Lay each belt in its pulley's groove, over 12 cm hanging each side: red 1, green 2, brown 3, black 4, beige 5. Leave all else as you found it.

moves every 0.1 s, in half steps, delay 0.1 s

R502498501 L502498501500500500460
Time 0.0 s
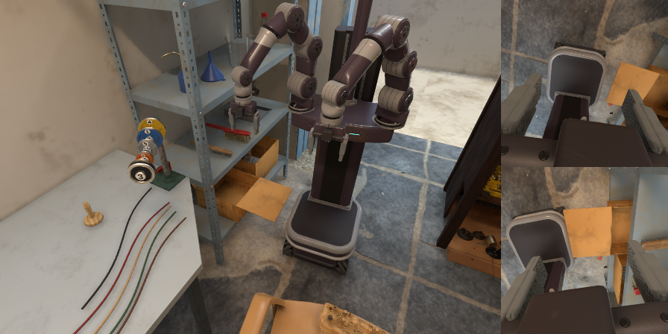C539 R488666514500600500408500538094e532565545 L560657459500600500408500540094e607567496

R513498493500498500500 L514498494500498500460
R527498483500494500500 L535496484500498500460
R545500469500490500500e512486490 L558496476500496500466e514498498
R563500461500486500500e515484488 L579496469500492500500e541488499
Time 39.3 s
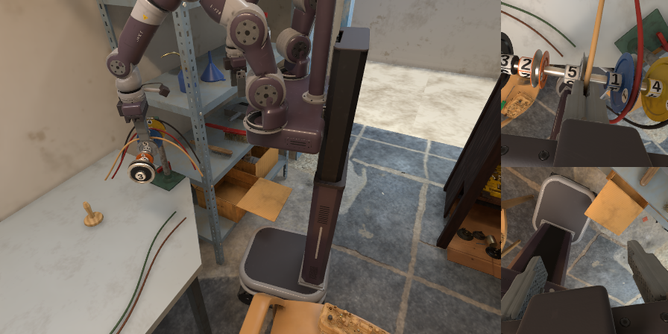C539 R483620513500600500470500595094e529512528 L415623440500600501487499599005e466520440

hold
L502498501500500500500
hold
hold
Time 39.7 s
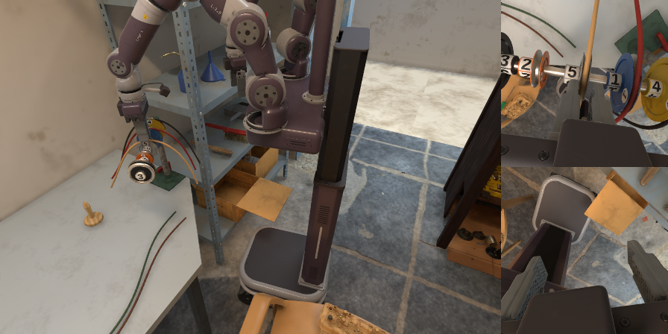C539 R483620513500600500470500595094e529512528 L415623440500600500487500599015e466520440

L502484496500498500500
L500464491500496500500
L493450469500490500500
L485448442500482500500
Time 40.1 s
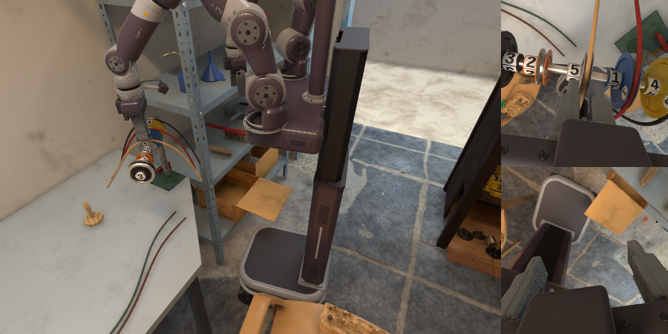C539 R483620513500600500470500595094e529512528 L415620439500600501485499599015e468519439

L479462419498474499500
L476482404498466499500
L476502399498464499500
L477518402498464499500
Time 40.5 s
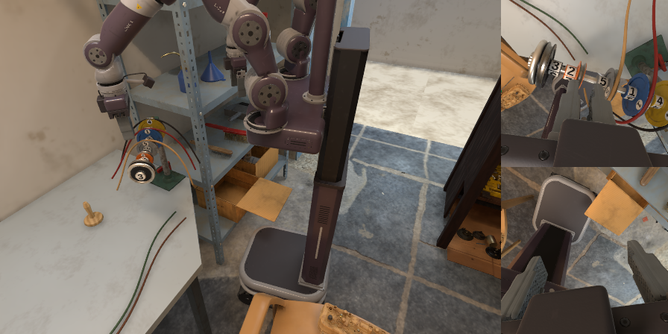C539 R484620513500600500470500595094e529512528 L411612422500600501467499594015e467518433

L480536408498462499500
L481550416499462502500
L483562424499464502500
L488574428498464499500
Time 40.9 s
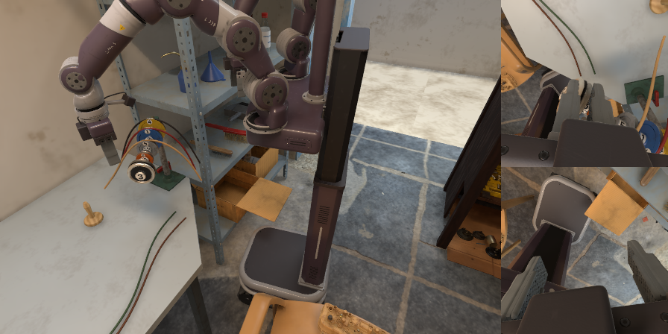C539 R483620512500600500470500595094e529512528 L405619402501600501442499581015e459526422

L488580433498462499500
L489584435498462499500
L493586440498464499500
L496588444498464499500
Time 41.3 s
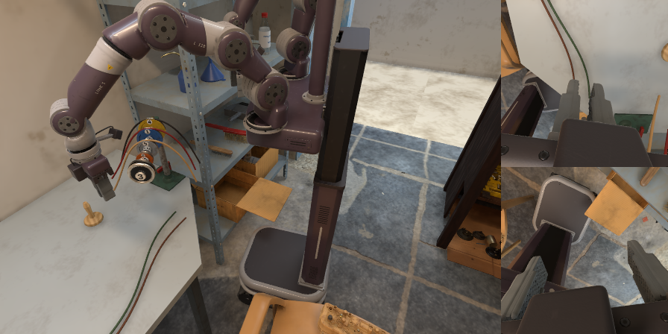C539 R483620512500600500470500595094e529512528 L402636386503600502421501562015e451540411

L499588450498462499500
L502590458497462501500
L510592472497464501500
L519594485496464503500
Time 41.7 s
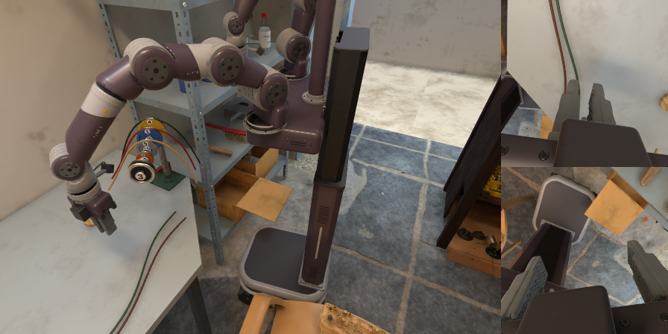C539 R483620512500600500470500595094e529512528 L401656375504600503407502537015e445556402

Re498502499 L527594500496464503500e490546484
L534592518495466504500
L534584525495472504500
L531574527495478504500
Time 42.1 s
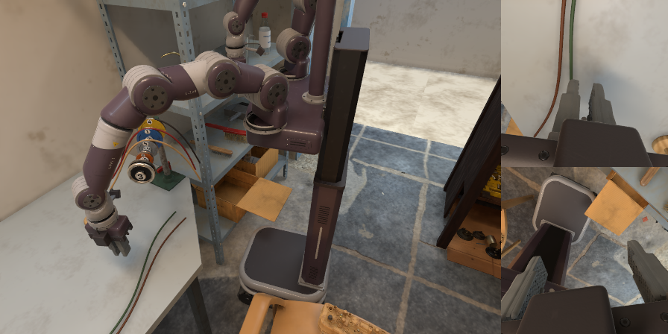C539 R483620512500600500470500595094e529512528 L406676374502600502401502511015e443568398

L522560523496486503500
L515548515499492502500
L508528506
L505510503
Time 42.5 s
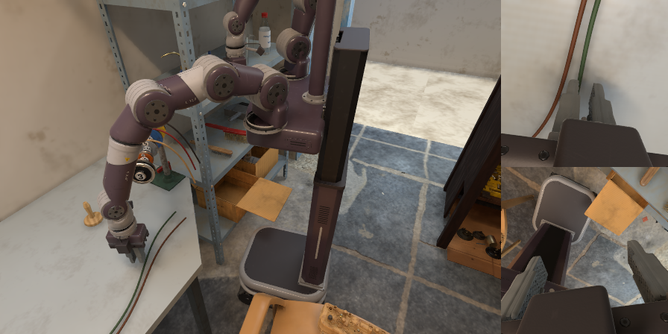C539 R483620512500600500470500595094e529512528 L410691378501600500400501499015e442576399

hold
hold
hold
hold
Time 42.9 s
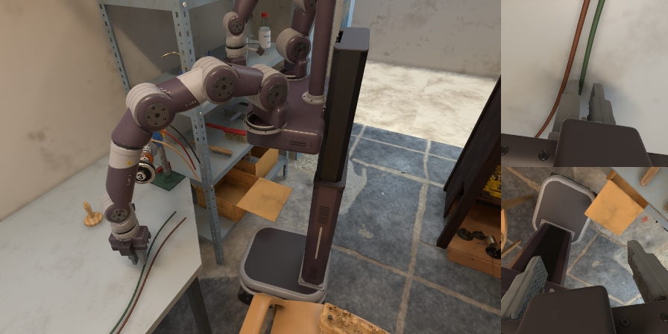C539 R483620512500600500470500595094e529512528 L411692378500600500400500499015e442577398

hold
hold
L503510508
L502522513499498502500
L503526508
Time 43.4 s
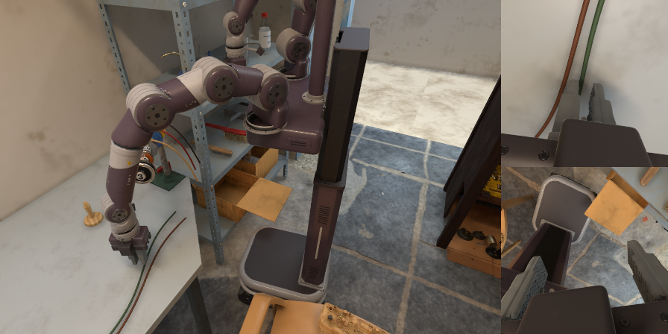C539 R483620512500600500470500595094e529512528 L411693379500600500400500499015e442578399

L501522503
L502516501
L504510502
L502506501
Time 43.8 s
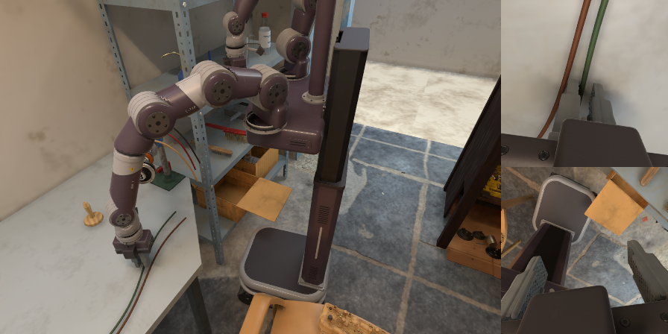C539 R483620512500600500470500595094e529512528 L411699380500600500400500498015e441582399

L501502498
L502500483
L504500471500498500500
L504500479
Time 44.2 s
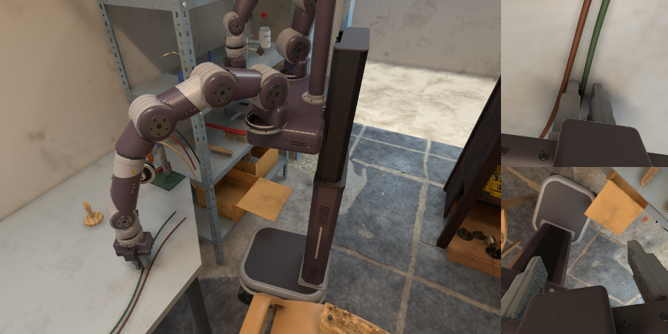C539 R483620513500600500470500595094e529512528 L411700378500600500400500498015e442584398

L501498494
hold
L502496501498500499485
hold
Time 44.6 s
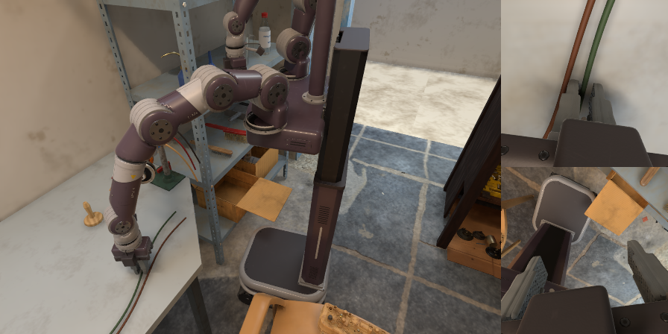C539 R483620512500600500470500595094e529512528 L411700375500600500400500497015e442585397

L502498501
hold
hold
hold
L502476501
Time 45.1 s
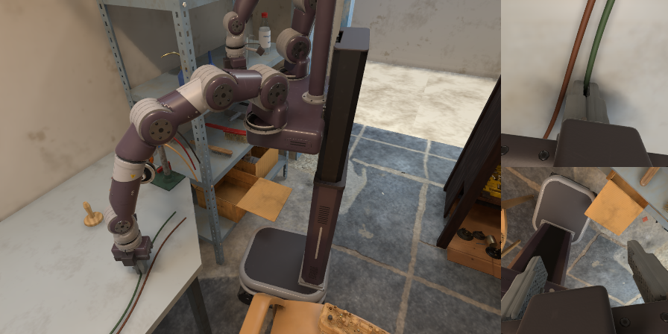C539 R483620512500600500470500595094e529512528 L411700375500600499400500497005e442585397

L501452498
L500428496
L502410492502500501500
L502398483
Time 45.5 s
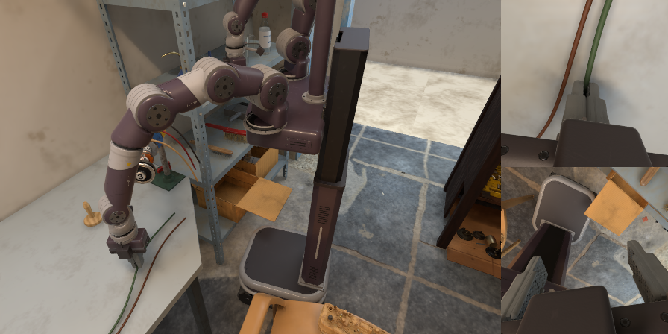C539 R483620512500600500470500595094e529512528 L411688374500600499400500497005e443576397

L504392479501502498500
L506390480502508496500
L507390486503514499500
L512392499503520499500
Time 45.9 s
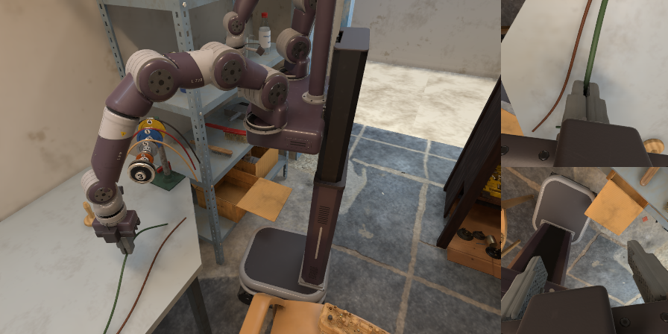C539 R483620512500600500470500595094e529512528 L412665370500600500400500501005e448558397

L518392514501526498500
L520394526502532496500
L522398536502536496500
L521406542501538498500
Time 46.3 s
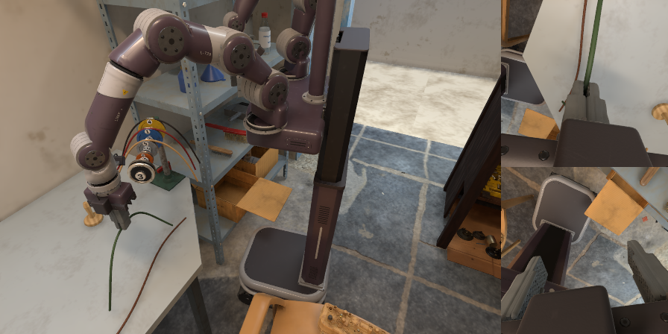C539 R483620512500600500470500595094e529512528 L415642374500600501402500522005e455541402

L519412546501538498500
L517416549501538498500
L515420549501538498500
L512424551501538498500
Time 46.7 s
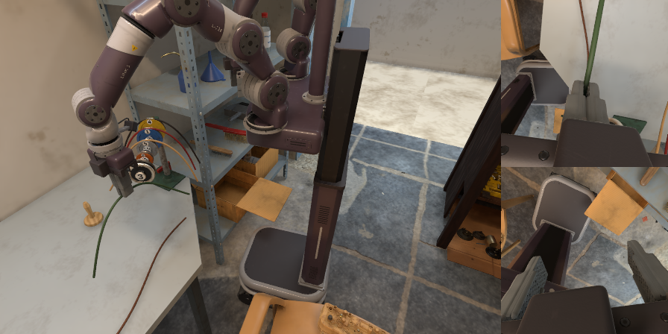C539 R483620512500600500470500595094e529512528 L419624384500600500413500549005e464526412

L509430552503538499500
L506440553502538501500
L503450556502538501500
L498464560502538501500
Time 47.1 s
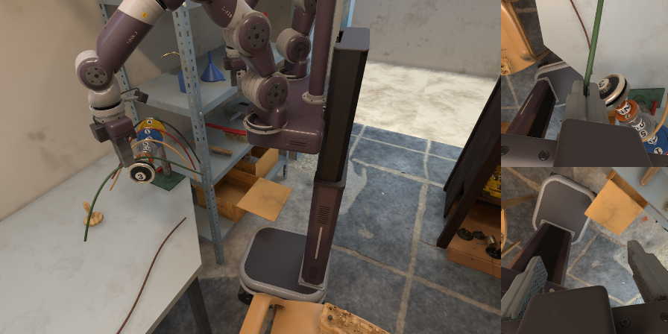C539 R483620512500600500470500595094e529512528 L421610395500600500430500572005e472518421

L495478561502538501500
L492492563500538500500
L491504565500538500500
L493518566502536501500
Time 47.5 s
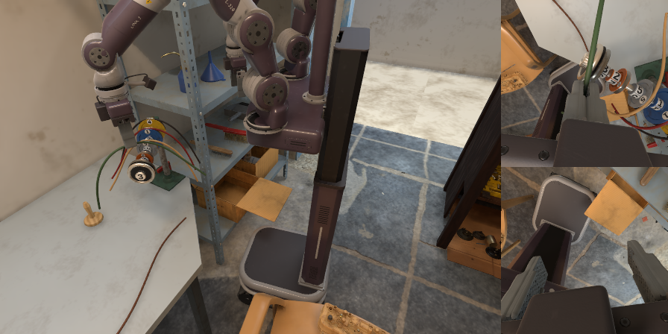C539 R483620512500600500470500595094e529512528 L419607408500600500454500589005e475515428

L493528566502536501500
L493540562502534501500
L493550553502528501500
L497554537500520500500
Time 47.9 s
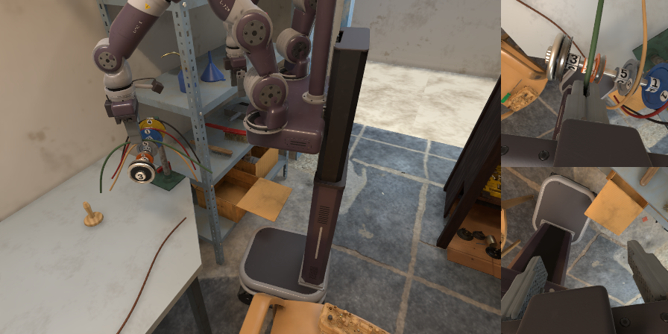C539 R483620513500600500470500595094e529512528 L418614421500600500478500598005e472516432

L500548522500512500500
L501538512502506501500
L502524505
L504510502
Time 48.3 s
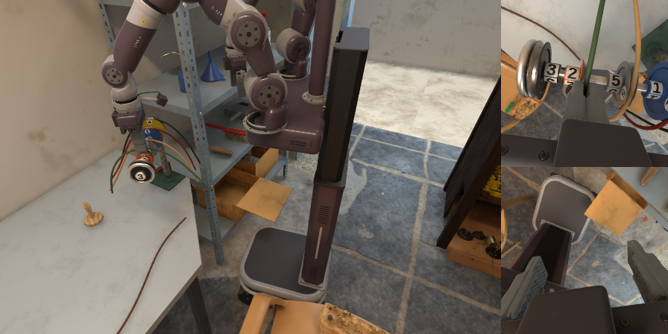C539 R483620513500600500470500595094e529512528 L417624426500600501487499599005e466519433

hold
L502498501
hold
hold
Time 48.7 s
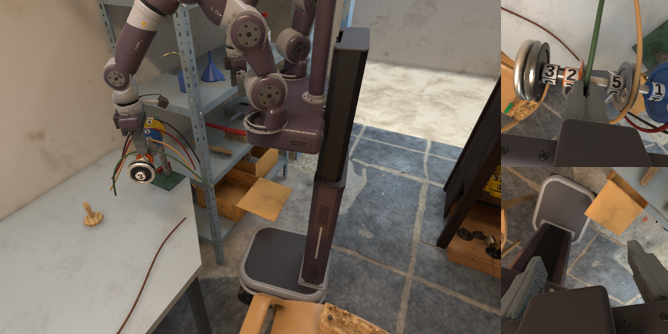C539 R483620513500600500470500595094e529512528 L417625426500600501487499599005e466520433

hold
L502498501500500500515
hold
hold
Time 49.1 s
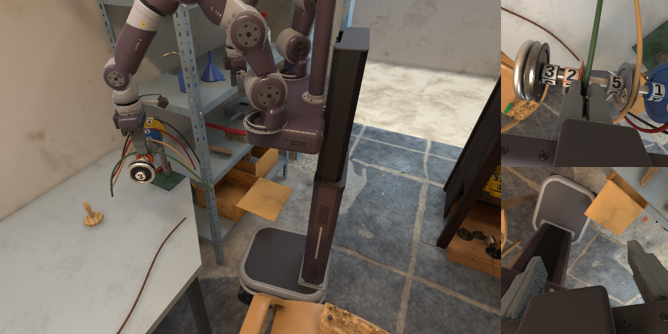C539 R483620512500600500470500595094e529512528 L417625426500600501487499599019e466520433

hold
hold
L502484496
L502464492500498500500
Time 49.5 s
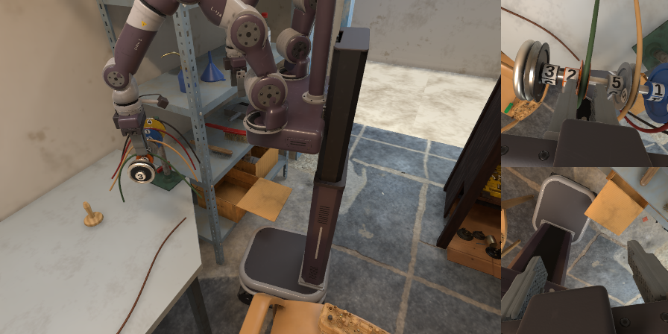C539 R483620513500600500470500595094e529512528 L417625426500600501487499599020e465520433

L501452471498490499500
L501448442498482499500
L502462418500474500500
L502482402500466500500
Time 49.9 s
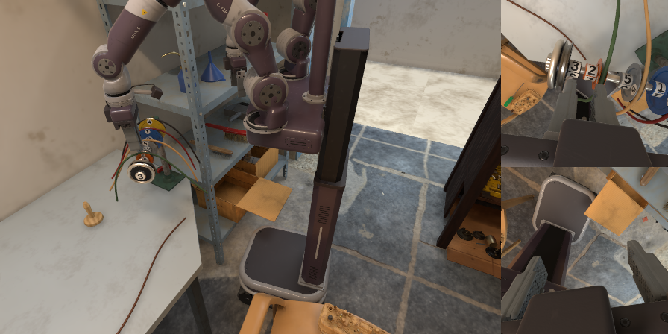C539 R483620513500600500470500595094e529512528 L417615416500600500477499597020e470517431

L501504399498462499500
L503524404498462499500
L501544415498464499500
L503558425498462499500
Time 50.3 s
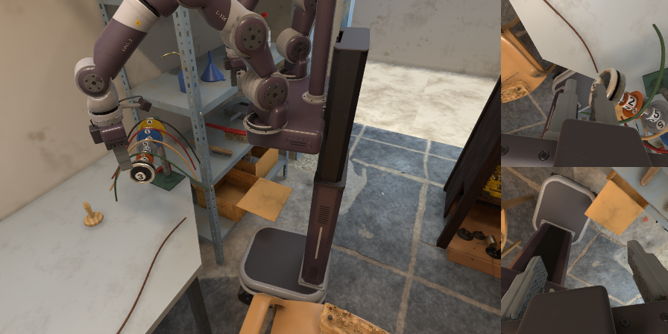C539 R483620512500600500470500595094e529512528 L417617395500600501451499587020e468520421

L504572432497462501500
L503582438497462501500
L503588443497462501500
L503592447499462502500
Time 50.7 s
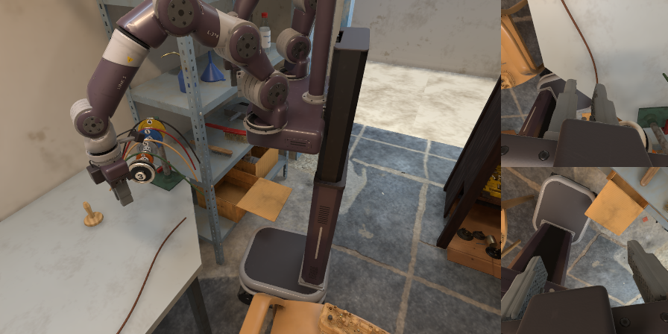C539 R483620512500600500470500595094e529512528 L417634380501600501428500570020e461530410

L502594454499464502500
L503596459500462500500
L504598471500462500500
L502600483497462501500
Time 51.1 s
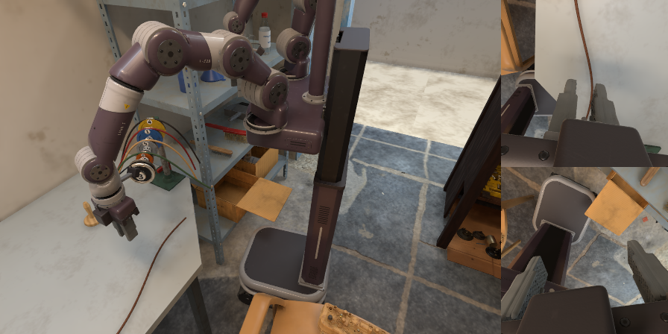C539 R483620512500600500470500595094e529512528 L417655370501600502411500546020e454546399

L499602497496464503500
L501602507496464503500
L500596513497468501500
L499584515497476501500
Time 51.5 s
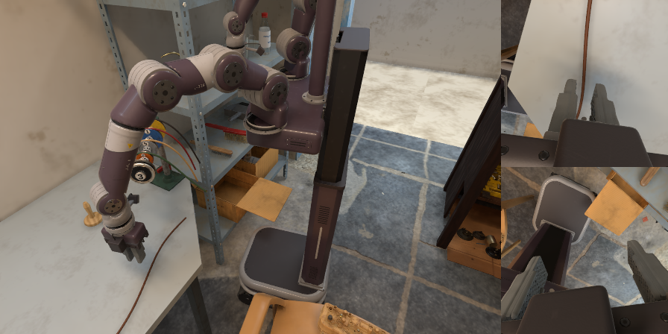C539 R483620512500600500470500595094e529512528 L416677369501600501402501520020e449563394

L501570512497482501500
L503556508499490502500
L503534506499496502500
L503512504
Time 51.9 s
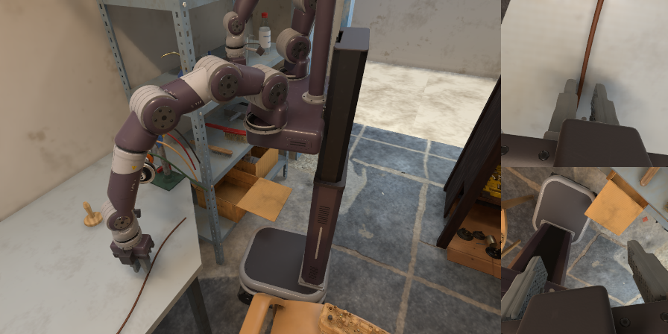C539 R483620512500600500470500595094e529512528 L416691371501600501400501509020e446576394

hold
hold
L505510503499498502500
L505524503
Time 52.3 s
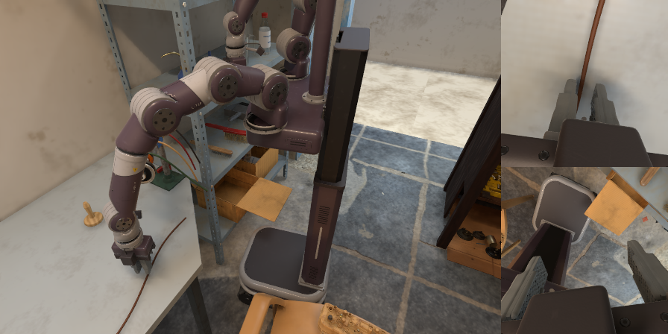C539 R483620512500600500470500595094e529512528 L416692371500600500400500509020e446577394

L504526502499500502500
L504522502
L504516502
L501510503
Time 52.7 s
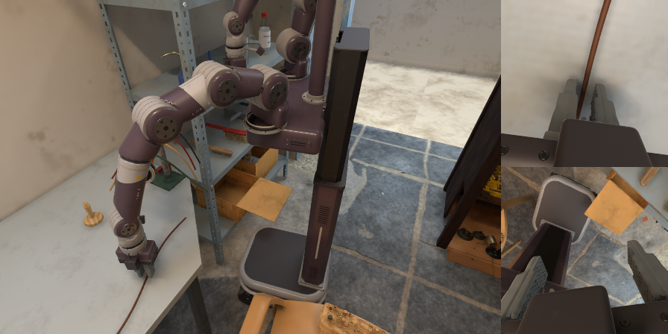C539 R483620512500600500470500595094e529512528 L416698371500600500400500509020e446582393

L501506503
L502504501
hold
hold
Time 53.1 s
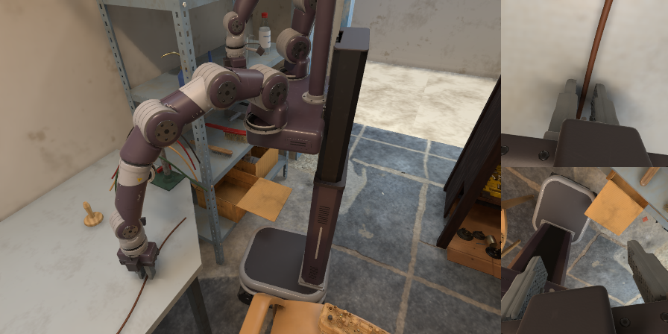C539 R483620512500600500470500595094e529512528 L416700371500600500400500509020e446584393

L502498501500500500480
hold
hold
hold
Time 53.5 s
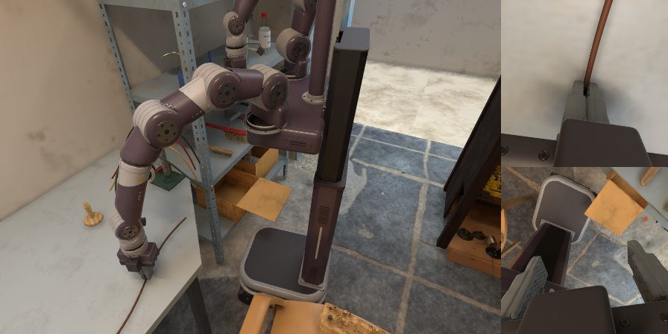C539 R483620512500600500470500595094e529512528 L416700371500600500400500509005e446584393

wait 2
L502474501
L500450500
L501426498
L503408495
